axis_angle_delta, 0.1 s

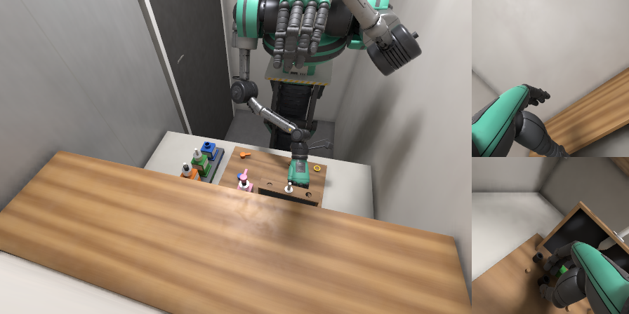R 490 98 34, 20 4 -98, 97 16 20, 25, tips 15 27 124, 24 67 125, 6 67 125, -10 40 66, -21 39 60. L 582 2 624, 50 0 -87, -87 0 -50, 96, tips 15 12 123, 21 -106 124, 4 -106 125, -13 -107 122, -28 -104 102. Base. Camera 980 46 855, -57 -23 -78, -28 96 -8

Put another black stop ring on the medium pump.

right position: 0.0 -0.1 -0.8; thumb: 0.0 0.0 0.0; index: 0.0 -0.1 0.0; middle: 0.0 0.1 0.0; ring: 0.0 0.0 -0.1; little: 0.0 0.0 0.0
left position: 0.0 0.0 0.0
